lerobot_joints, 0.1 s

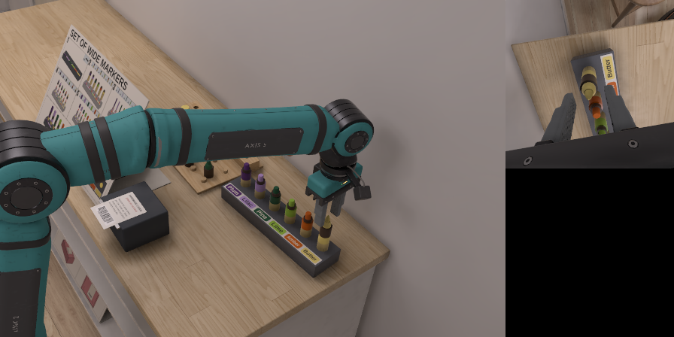R joints 14 8 93 0 79 -108, 717 -163 140, 0 0 -100, -100 -6 0, 38. Base. Camera 61 -710 971, 48 59 -65, 80 -60 5
{"j1.pos": 14.0, "j2.pos": 7.9, "j3.pos": 92.6, "j4.pos": 0.0, "j5.pos": 79.4, "j6.pos": -107.6, "grip.pos": 34, "forward.pos": 0.0, "left.pos": 0.0, "turn_left.pos": 0.0}

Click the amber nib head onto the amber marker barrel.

{"j1.pos": 11.7, "j2.pos": 7.4, "j3.pos": 91.1, "j4.pos": 0.0, "j5.pos": 81.4, "j6.pos": -105.3, "grip.pos": 34, "forward.pos": -0.2, "left.pos": 0.0, "turn_left.pos": 0.0}
